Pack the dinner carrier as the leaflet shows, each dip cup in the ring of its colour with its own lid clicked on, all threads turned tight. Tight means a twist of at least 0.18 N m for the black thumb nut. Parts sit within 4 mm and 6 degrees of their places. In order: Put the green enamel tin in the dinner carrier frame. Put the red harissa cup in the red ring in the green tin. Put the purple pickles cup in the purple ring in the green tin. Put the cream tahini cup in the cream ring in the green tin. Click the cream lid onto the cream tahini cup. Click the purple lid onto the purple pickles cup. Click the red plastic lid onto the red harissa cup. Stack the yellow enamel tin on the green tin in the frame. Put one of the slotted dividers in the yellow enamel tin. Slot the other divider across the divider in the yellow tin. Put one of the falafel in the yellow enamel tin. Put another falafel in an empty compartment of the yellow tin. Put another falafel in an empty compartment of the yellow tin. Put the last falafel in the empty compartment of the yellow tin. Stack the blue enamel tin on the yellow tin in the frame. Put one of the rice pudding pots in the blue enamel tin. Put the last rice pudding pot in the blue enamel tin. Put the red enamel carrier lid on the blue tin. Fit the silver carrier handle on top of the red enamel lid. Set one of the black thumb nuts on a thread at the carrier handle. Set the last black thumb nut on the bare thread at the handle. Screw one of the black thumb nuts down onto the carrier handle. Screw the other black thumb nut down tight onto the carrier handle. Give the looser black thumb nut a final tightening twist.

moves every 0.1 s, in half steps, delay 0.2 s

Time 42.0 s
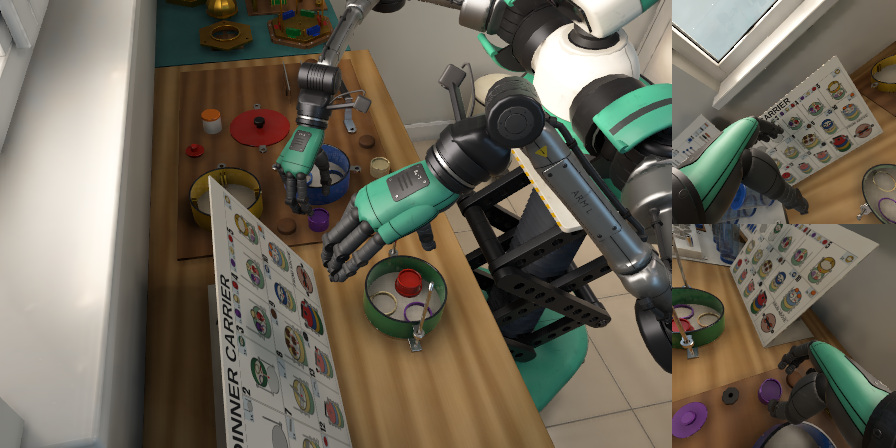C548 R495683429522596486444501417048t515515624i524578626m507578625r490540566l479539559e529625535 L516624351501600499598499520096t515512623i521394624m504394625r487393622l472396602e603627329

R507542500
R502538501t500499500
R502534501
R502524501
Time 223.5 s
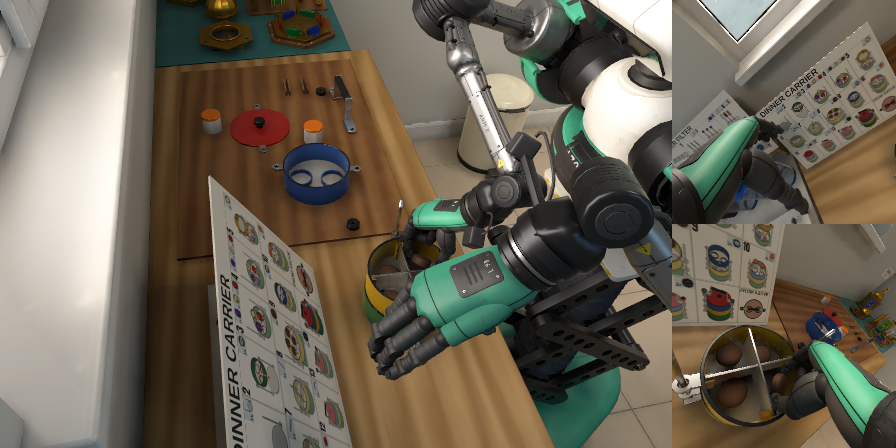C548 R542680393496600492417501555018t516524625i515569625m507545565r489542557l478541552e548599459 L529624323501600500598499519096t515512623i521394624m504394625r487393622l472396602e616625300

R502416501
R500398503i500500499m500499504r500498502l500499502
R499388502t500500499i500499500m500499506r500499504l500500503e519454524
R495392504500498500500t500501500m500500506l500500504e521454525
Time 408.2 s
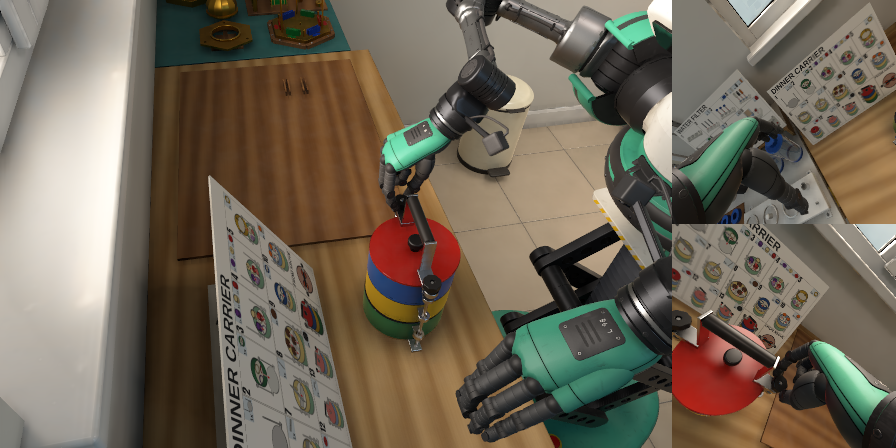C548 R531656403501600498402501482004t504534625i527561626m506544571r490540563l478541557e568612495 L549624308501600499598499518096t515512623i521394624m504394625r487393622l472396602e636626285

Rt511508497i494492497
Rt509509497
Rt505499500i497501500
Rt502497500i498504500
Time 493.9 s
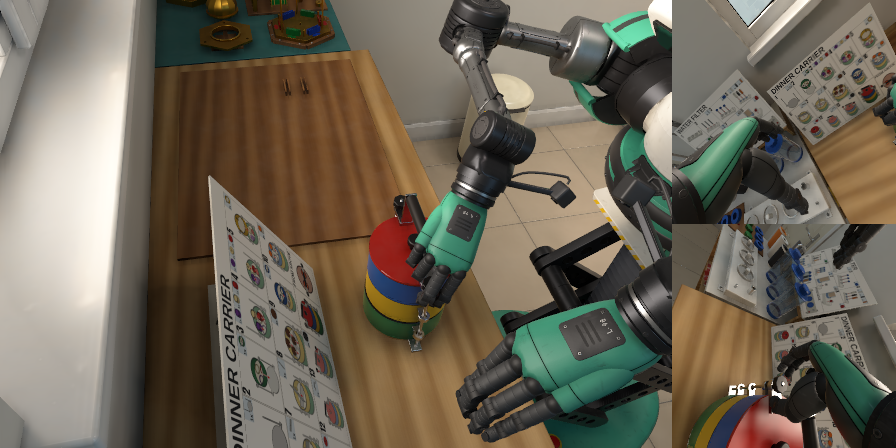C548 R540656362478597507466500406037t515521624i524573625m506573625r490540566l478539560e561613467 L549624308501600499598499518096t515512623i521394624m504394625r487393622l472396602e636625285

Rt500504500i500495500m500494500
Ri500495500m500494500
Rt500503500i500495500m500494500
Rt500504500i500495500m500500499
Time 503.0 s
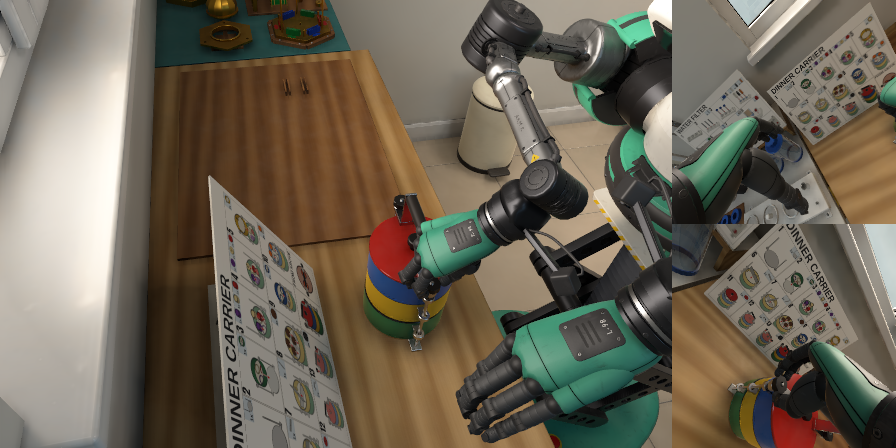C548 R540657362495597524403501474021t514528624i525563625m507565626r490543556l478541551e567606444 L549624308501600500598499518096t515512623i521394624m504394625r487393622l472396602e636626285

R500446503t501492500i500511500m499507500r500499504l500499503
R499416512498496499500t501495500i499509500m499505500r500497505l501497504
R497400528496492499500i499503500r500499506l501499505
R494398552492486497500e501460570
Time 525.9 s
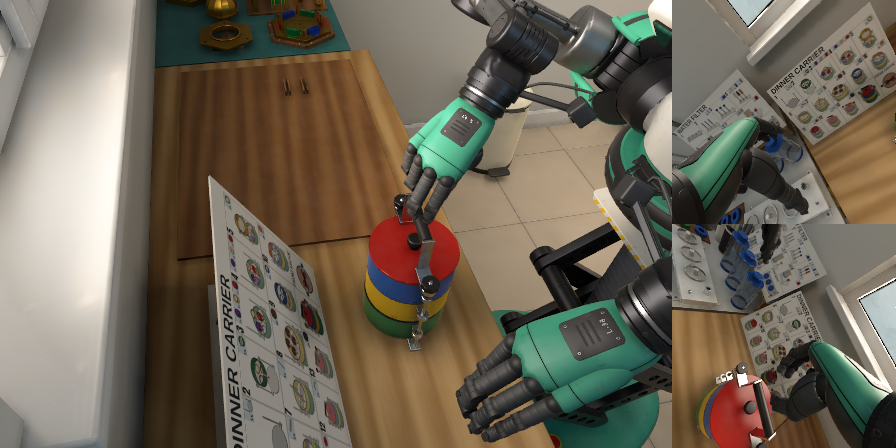C548 R537629373486599509440499420032t515523624i524571626m506570625r490540566l479539560e565601472 L549624308501600499598499518096t515512623i521394624m504394625r487393622l472396602e636625285

R506540465502472507500
R505546479500484503500
R505534494
R501514498500498500500
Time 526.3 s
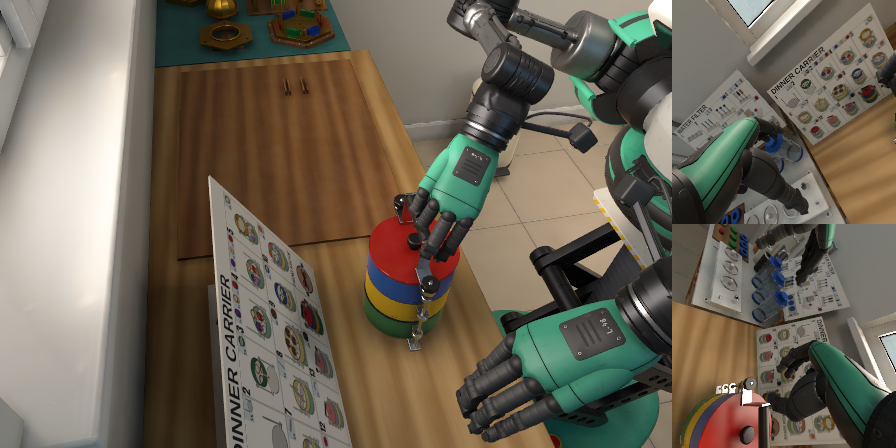C548 R538635364479598508461499408032t515523624i524571626m506570625r490540566l479539560e563606466 L549624308501600499598499518096t515512623i521394624m504394625r487393622l472396602e636625285

hold
hold
hold
hold
hold
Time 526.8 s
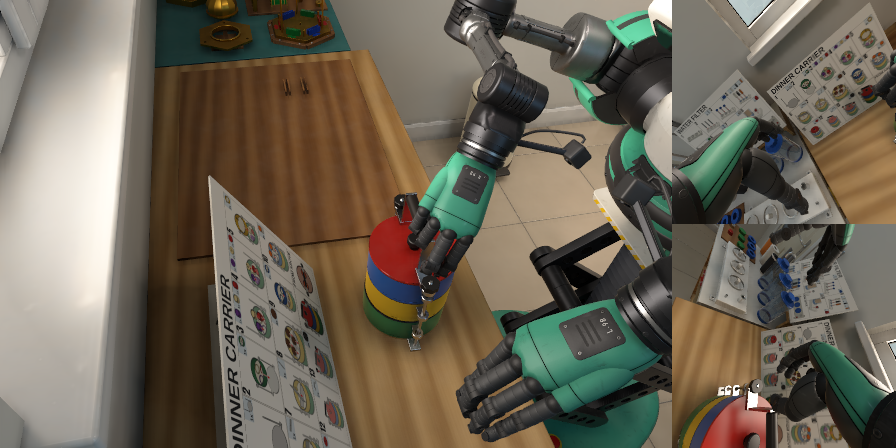C548 R539640362478597507466499406032t515523624i524571626m506570625r490540566l479539560e562608466 L549624308501600499598499518096t515512623i521394624m504394625r487393622l472396602e636625285

R502520501t500497500i500502499m500502500
R503544500e498508503
R501564498502500501500i500502500m500502500e495520504
R500564500e494522501
R500556500e495522504
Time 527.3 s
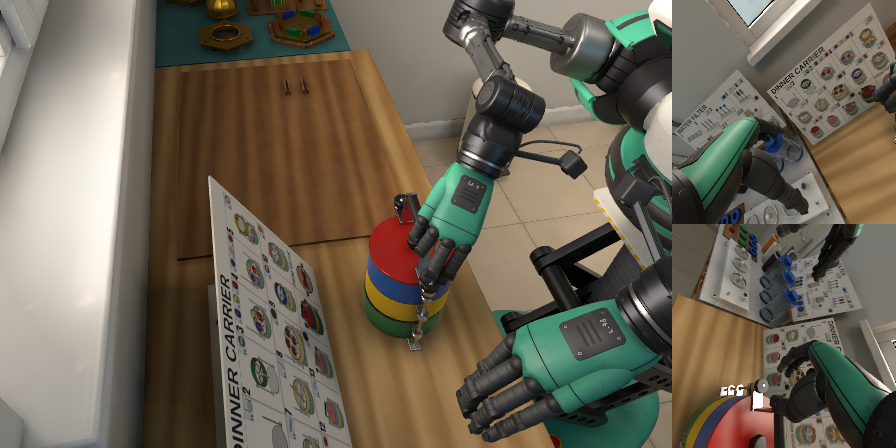C548 R539646362478597507466499406036t515521624i524572625m506572625r490540566l479539560e562609466 L549624308501600499598499518096t515512623i521394624m504394625r487393622l472396602e636625285

R500538500
R500522500
R503508500
hold
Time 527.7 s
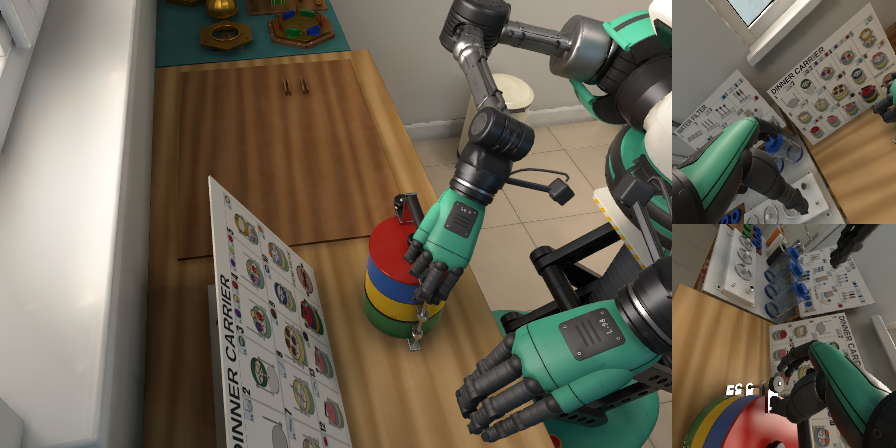C548 R539656362477597508466499406037t515521624i524573625m506573625r490540566l479539560e561613467 L549624308501600499598499518096t515512623i521394624m504394625r487393622l472396602e636625285

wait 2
Rt500505500i500495500m500496500
hold
Ri500494500m500495500
Rt500503500i500494500m500495500
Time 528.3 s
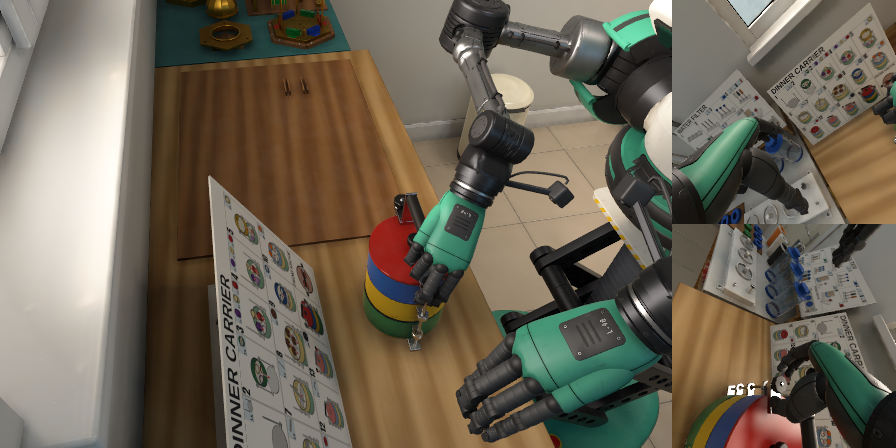C548 R539656362477597508466499406036t515521624i524572626m506572625r490540566l479539560e561613467 L549624308501600499598499518096t515512623i521394624m504394625r487393622l472396602e636625285

Rt500503500i500494500
Ri500494500m500495500
Rt500503500i500494500m500495500
Rt500498500i500499499
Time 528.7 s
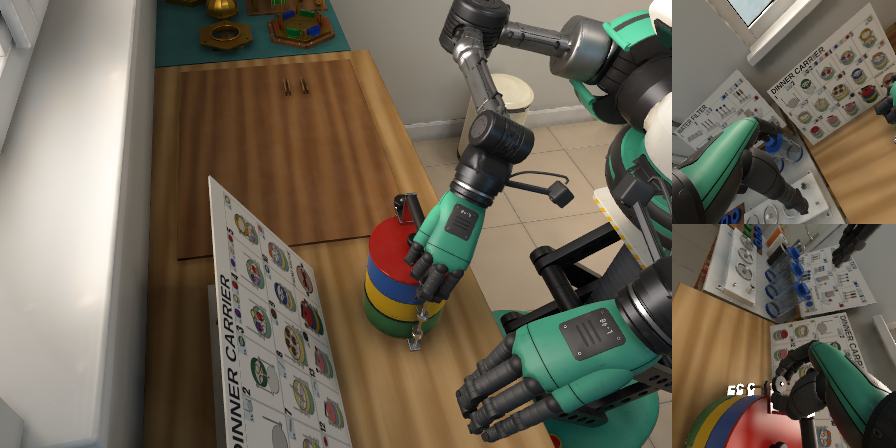C548 R539656362477597508466499406024t515526624i524564626m506566625r490540566l479539560e561613467 L549624308501600499598499518096t515512623i521394624m504394625r487393622l472396602e636625285

Rt500505499i499495498m500498499
Rt501518495i498490497m500493497r500500498l500501498
Rt503530490i497485495m499488494r500500497l501500497
Ri497485495l501500497
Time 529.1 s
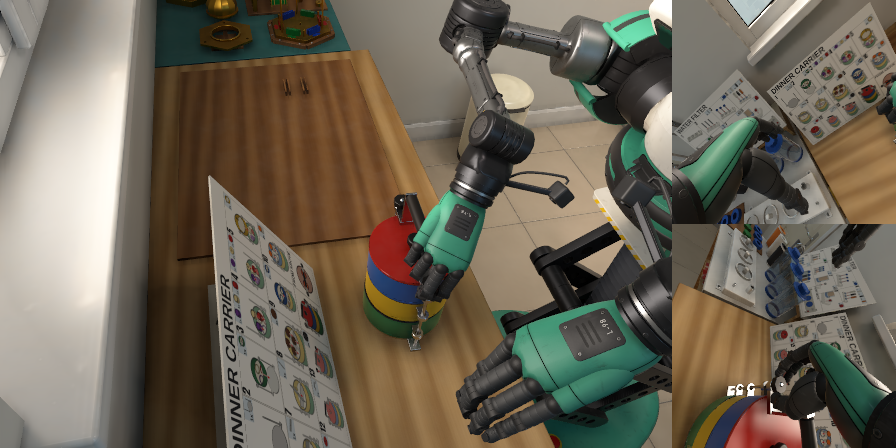C548 R539656362477597508466499406021t515526624i524562625m506563625r490540566l479539560e561613467 L549624308501600500598499518096t515512623i521394624m504394625r487393622l472396602e636625285

R499498502500508500500t503528489i497484494m499487494r500500497l501500497
R497498500500524500500t502528489i497483494m500486494r500500497
R498498499500536500500l500500498
R498498499500540500500t504531487i497481493m500484493r500500497l500500498
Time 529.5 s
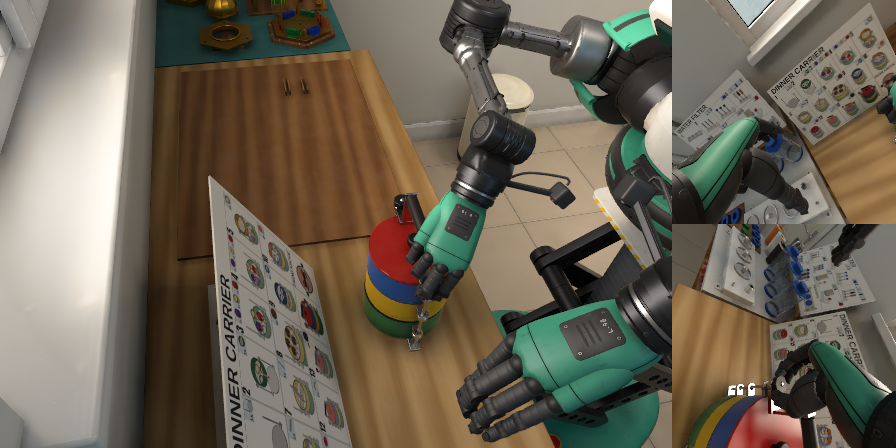C548 R539656362478597508462499407018t515529624i524562626m505562625r490540562l479539556e561613467 L549624308501600499598499518096t515512623i521394624m504394625r487393622l472396602e636625285

R497498500500540500500t505532487i497482493m499484492l500500498
R497498500500540500500t507532486r500501497l500501498
R499498502503536500500i497484494m498483492l500501498
R500498503503526500500e506484475
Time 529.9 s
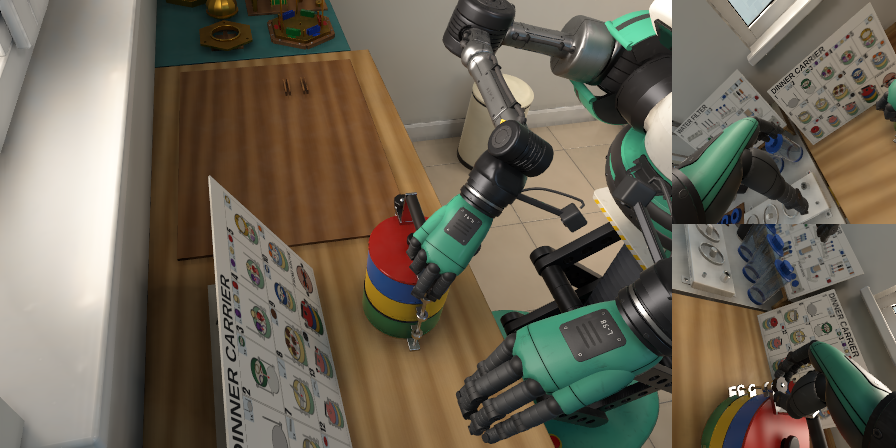C548 R539656362481597514439499421017t511529624i524559625m507563625r490540559l479539554e562611462 L549624308501600500598499518096t515512623i521394624m504394625r487393622l472396602e636625285

R500496503502518501500t511532487i497485494r499501499l500501499
R500496503500514500500
R500498503500500500500t512531487r499501499l500501499 L500498503
hold
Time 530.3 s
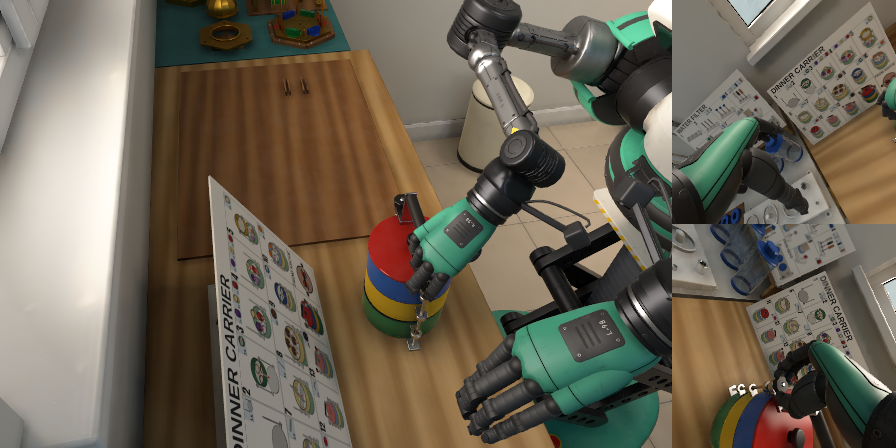C548 R539657362484597517427500432016t509530623i525559625m505562625r490541557l479541552e563608457 L549624308501600500598499518096t515512623i521394624m504394625r487393622l472396602e636626285

Rt513531487i496484494r500501499
R502500501
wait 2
R502500501500504500500t513532486i495484493r500501500
R502498501500512500500
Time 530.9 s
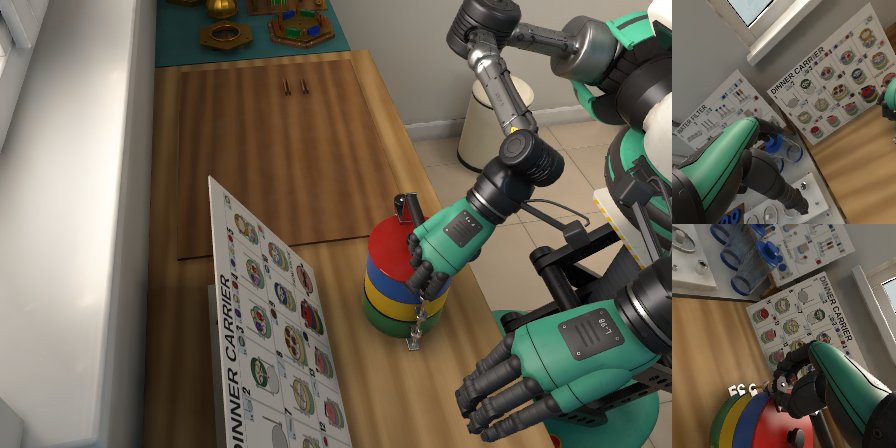C548 R539657362484597517428500431015t511530624i526559625m505562625r490542556l478541551e563609458 L549624308501600500598499518096t515512623i521394624m504394625r487393622l472396602e636626285

R500498500500518500500
R500498500503520500500
R502498501502514501500
Rt513532486i496483493
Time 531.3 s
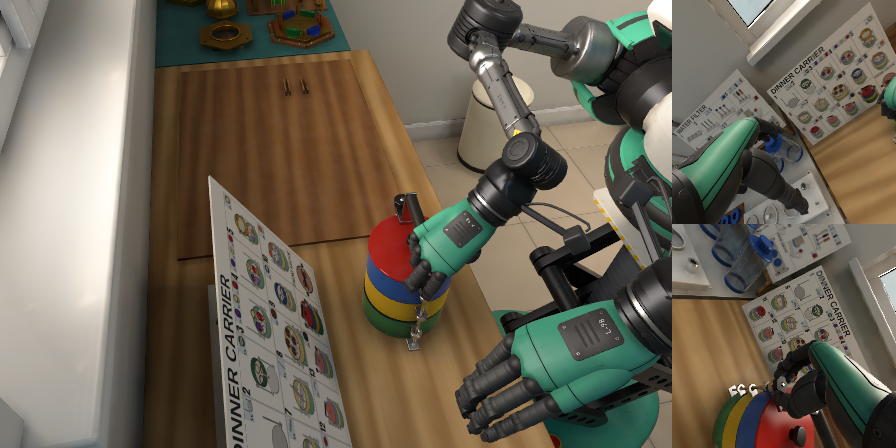C548 R539657362485597518423500437016t512530624i525559625m504562625r490543556l478541551e563608456 L549624308501600500598499518096t515512623i521394624m504394625r487393622l472396602e636626285

R502498501500502500500
hold
hold
R502500501500508500500
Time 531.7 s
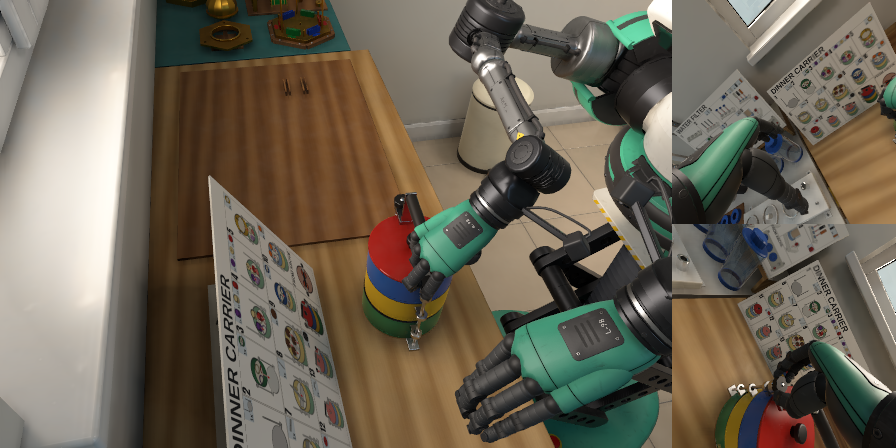C548 R539656362486597519420500440015t513530624i526559625m505562625r490543556l478541551e563608455 L549624308501600500598499518096t515512623i521394624m504394625r487393622l472396602e636626285

R500500500500516500500t513532486i495482493
R500498500502520501500
R500498500502518501500
hold
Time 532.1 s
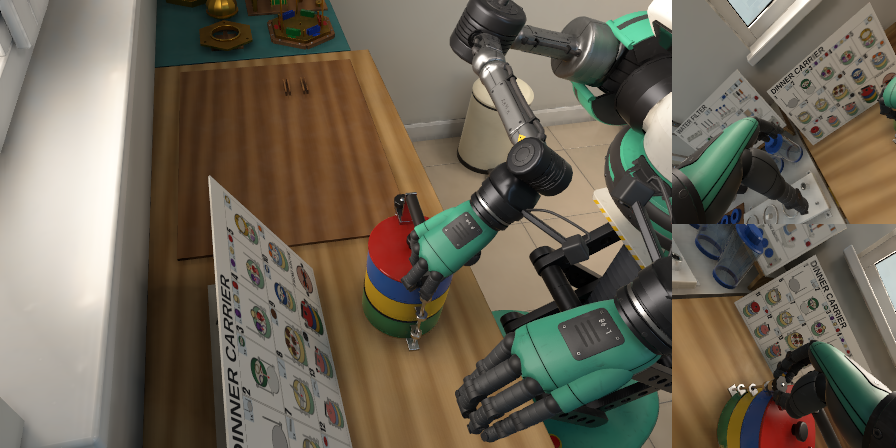C548 R539657362487597519418500443015t513530624i526559625m505562625r490543556l478541551e563608453 L549624308501600499598499518096t515512623i521394624m504394625r487393622l472396602e636626285

R502500501500506500500
Rt514532486i494482492
hold
hold
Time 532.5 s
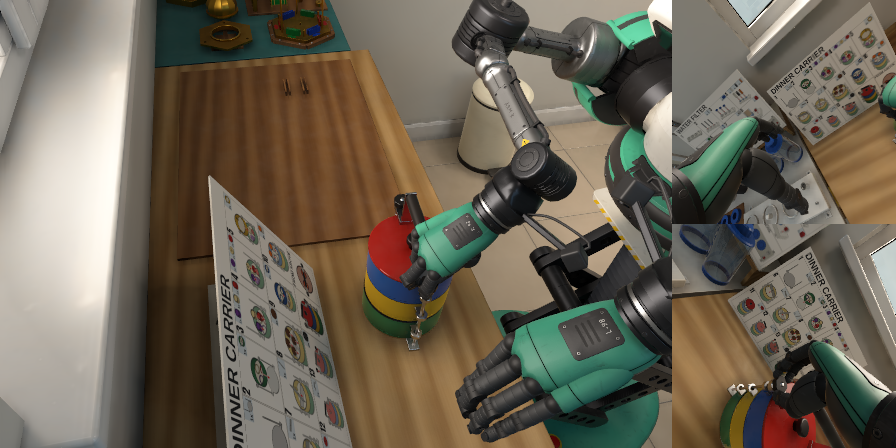C548 R539656362488597520413500450015t513530624i527559625m505562625r490543556l478541551e564608451 L549624308501600499598499518096t515512623i521394624m504394625r487393622l472396602e636626285

Rt507517494i496490496m501491496
Rt499500500i500500501m500499500
Rt499499500i500501500m500501500
Rt500499500i500501500m499501500
Rt501499499i500502499m500501499
Rt501498500i500503500m500502500
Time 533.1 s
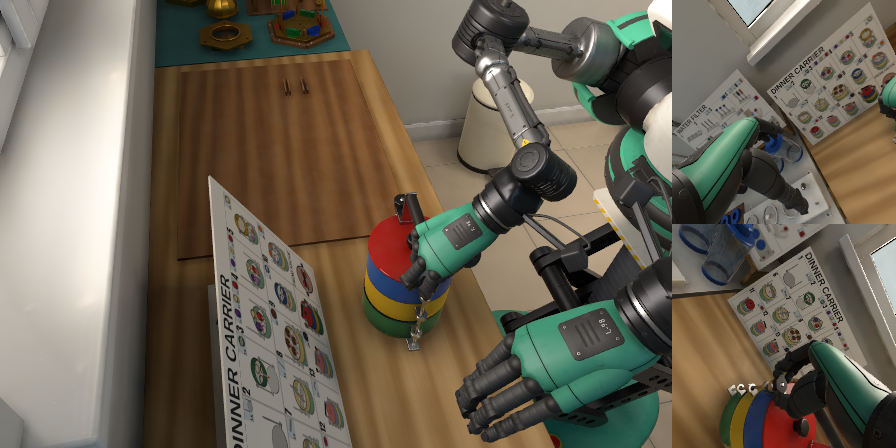C548 R539656362488597520413500450018t513529624i527560626m505563626r490543556l478541551e564608451 L549624308501600500598499518096t515512623i521394624m504394625r487393622l472396602e636626285

Rt501493500i501511499m501508499r500498503l500500502
Rt501495501i498512500m501509500r500497504l500499503
R500498500i497508500m501505500r500498506l501498506
Rt501500500i497501500m501499500r500500504
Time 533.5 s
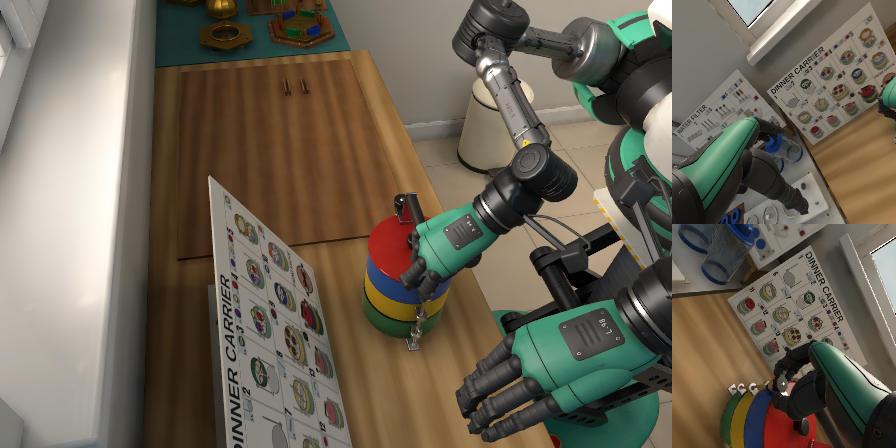C548 R539657362488597521413500450025t514526624i527564625m505567625r490543557l478541551e564608451 L549624308501600500598499518096t515512623i521394624m504394625r487393622l472396602e636626285

Rr500500503l500500503
Ri499498500r500500502l500500502
Rr500500502l500500502
Rr500500502
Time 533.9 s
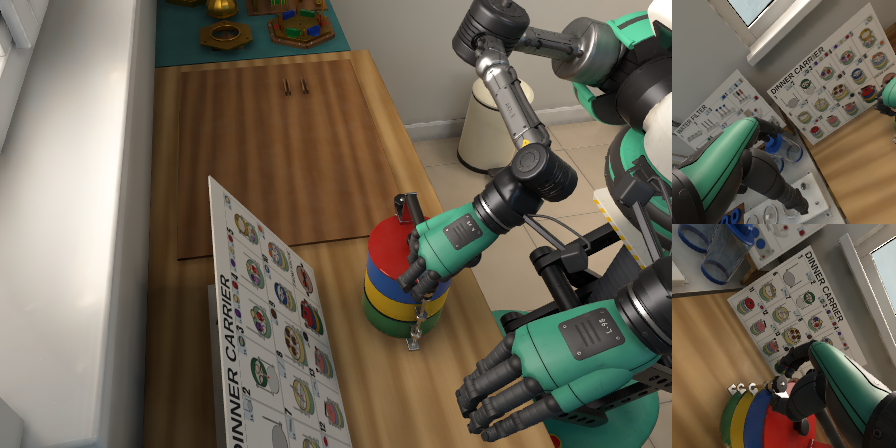C548 R539656362488597521413500450033t515523624i524571625m506571625r490541563l478540557e564608451 L549624308501600499598499518096t515512623i521394624m504394625r487393622l472396602e636626285

Rr500500502
R502496501t500496500i500504500m500504500
R506476499t500491500i500509500m500509500l500500501
R516450495e512472494
R544432488
R572426483
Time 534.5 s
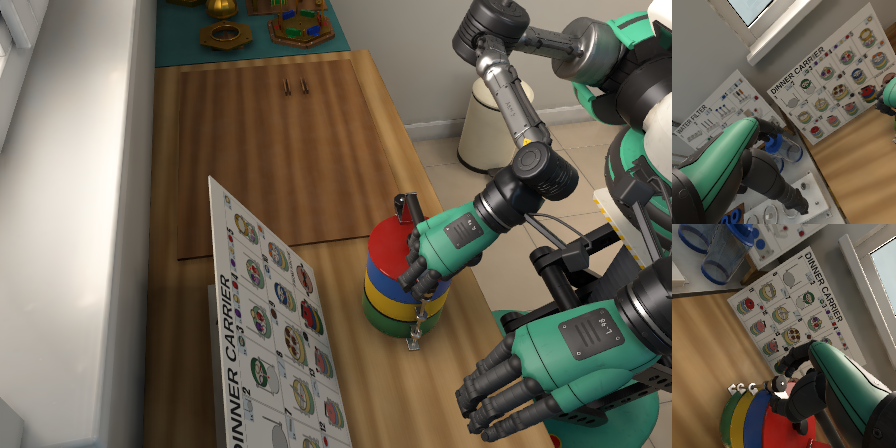C548 R539655362488597521413500450039t515520624i524574625m506574625r490540566l478540559e564607451 L549624308501600499598499518096t515512623i521394624m504394625r487393622l472396602e636626285

R587426480
R587426480
R573438482e532454474
R555454486e534450481 L500500500
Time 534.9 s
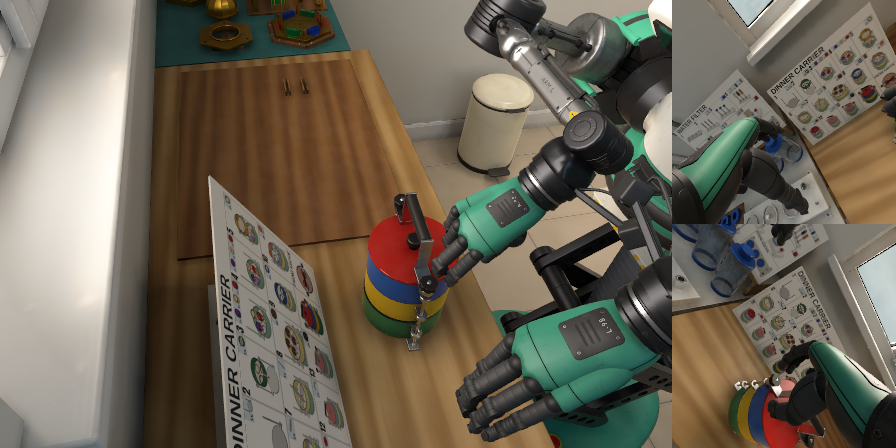C548 R551641359488597521413500450050t515514624i524579625m506579625r490540566l478540560e568599447 L549624308501600499598499518096t515512623i521394624m504394625r487393622l472396602e636625285

R530474493e523466492
Re510486497
hold
hold
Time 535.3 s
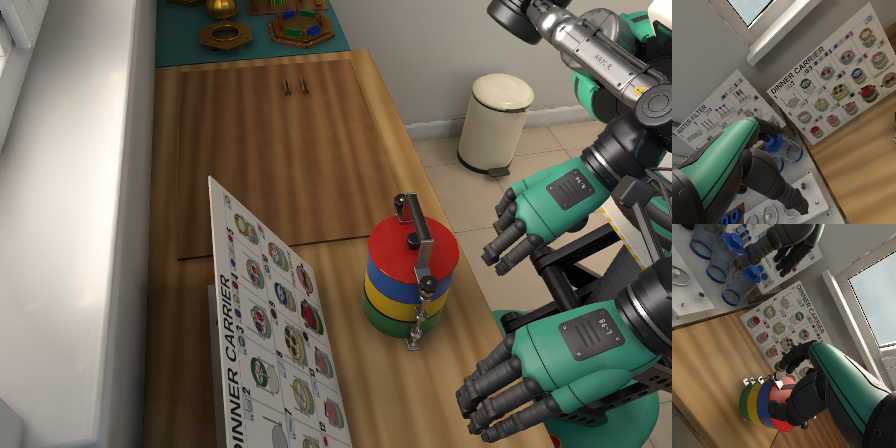C548 R563632356488597521413500450050t515514624i524579625m506579625r490540566l478540560e574591443 L549624308501600500598499518096t515512623i521394624m504394625r487393622l472396602e636626285

hold
hold
hold
hold
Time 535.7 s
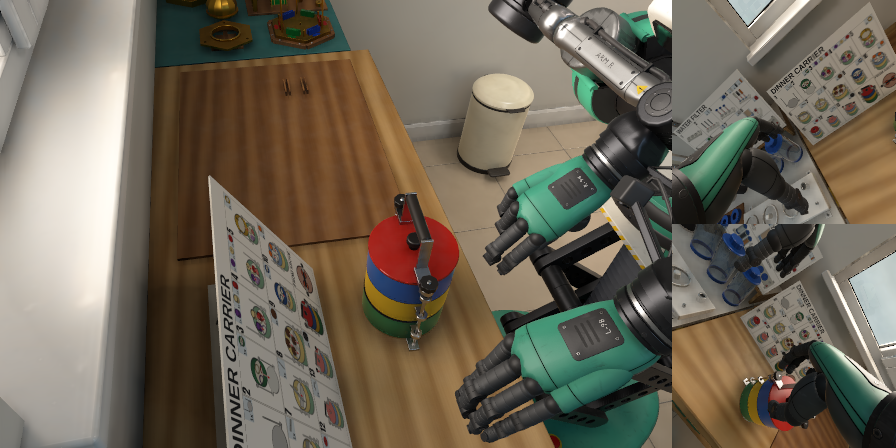C548 R563631356488597521413500450050t515514624i524579625m506579625r490540566l478540560e574591443 L549625308501600499598499518096t515512623i521394624m504394625r487393622l472396602e636626285

hold
hold
hold
hold
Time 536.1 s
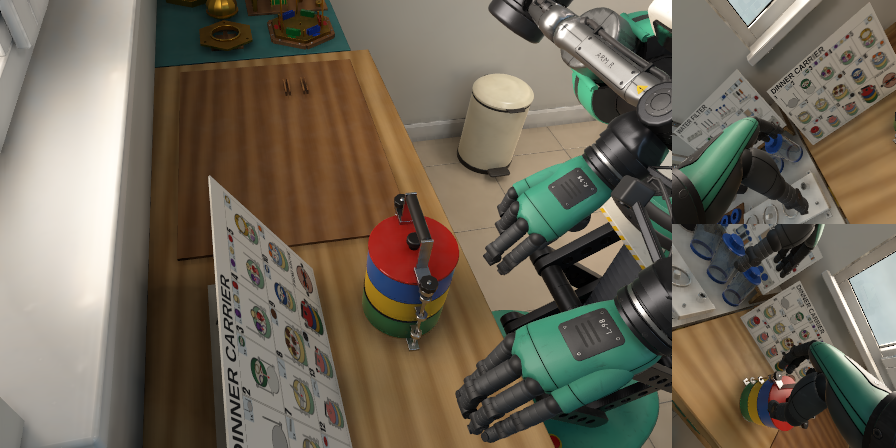C548 R563631356488597521413500450050t515514624i524579625m506579625r490540566l478540560e574591443 L549624308501600499598499518096t515512623i521394624m504394625r487393622l472396602e636626285

hold
hold
hold
hold
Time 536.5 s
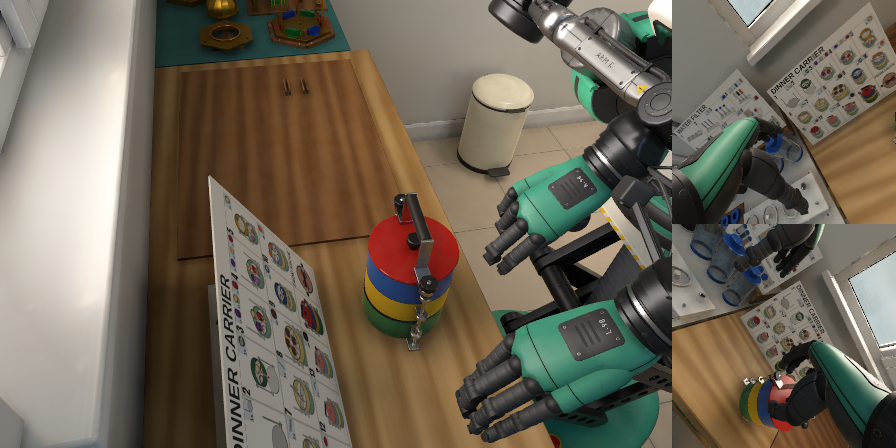C548 R563631356488597521413500450050t515514624i524579625m506579625r490540566l478540560e574591443 L549624308501600499598499518096t515512623i521394624m504394625r487393622l472396602e636626285

done
